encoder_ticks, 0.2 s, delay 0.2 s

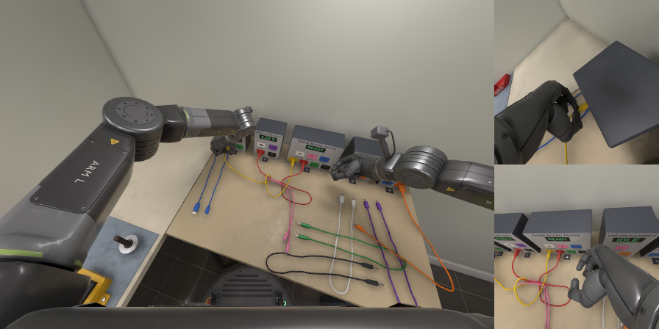R joints 103 82 -121 123 -116 37 -81, 416 -273 911, 5 67 -74, 83 -44 -34, 8, tips 17 30 107, 18 64 108, 6 44 74, -10 40 66, -22 39 59. L joints 89 2 -119 58 -104 83 -48, 579 90 824, 0 -8 -100, -33 -94 7, 0, tips 16 -38 107, 19 -53 109, 7 -45 62, -10 -43 56, -22 -42 51. Torso joints 299. Base. Head 0 50. Camera 85 -2 1383, 61 0 -79, 0 -100 0
3220,2976,668,3447,727,2470,1129,8,17,30,107,18,64,108,6,44,74,-10,40,66,-22,39,59,3065,2076,693,2705,870,2995,1505,0,16,-38,107,19,-53,109,7,-45,62,-10,-43,56,-22,-42,51,299,0,0,2048,2049,2617

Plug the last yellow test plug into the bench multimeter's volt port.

3219,2974,668,3444,729,2469,1127,8,17,31,107,18,64,108,6,43,74,-10,41,66,-21,40,58,3054,2048,697,2634,874,2989,1464,0,20,-53,98,22,-39,99,7,-45,62,-10,-43,56,-22,-42,51,299,0,0,2048,2049,2617
